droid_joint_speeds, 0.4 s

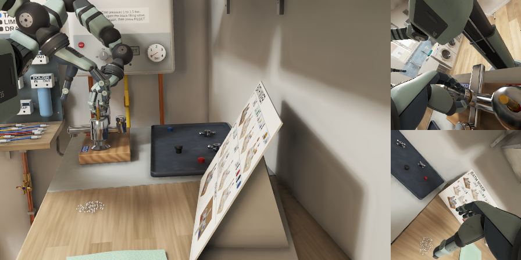R joints 157 51 61 137 73 -9 -7, 403 -209 248, 0 0 -100, 100 0 0, 81, tips 13 -10 103, 18 89 104, 3 90 105, -11 90 102. L joints 148 38 17 120 10 -54 -125, 349 174 130, -3 -7 -100, 53 85 -7, 28, tips 13 -20 104, 20 -61 105, 5 -60 105, -8 -34 53. Torso joints 766. Base. Camera 663 -1212 433, -1 97 -26, 100 0 -2

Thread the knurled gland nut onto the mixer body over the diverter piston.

[0.00, -0.01, 0.00, 0.01, 0.00, -0.01, 0.01, 0.00, 0.000, 0.000, 0.000, 0.000, 0.000, 0.000, 0.000, 0.000, 0.000, 0.000, 0.000, 0.000, -0.09, -1.07, -0.18, -0.30, -0.20, -0.66, -1.54, 0.83, -0.001, 0.028, 0.008, 0.002, -0.012, 0.003, 0.001, -0.011, 0.003, 0.000, 0.000, -0.003, 0.000, 0.000, 0.000, 0.000]
